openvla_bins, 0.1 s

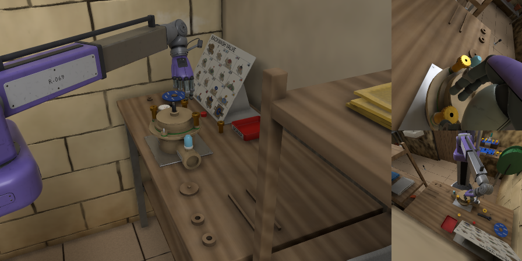R -30 -137 1307, 1 82 57, 22 55 -81, 37, tips 15 21 122, 23 73 123, 6 74 122, -8 31 78, -18 32 70. Base. Camera 694, -4 -87 -49

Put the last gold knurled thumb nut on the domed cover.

134 128 128 126 99 111 104 128 128 128 128 128 128 128 128 128 128 128 128 128 128 128 128 128 128
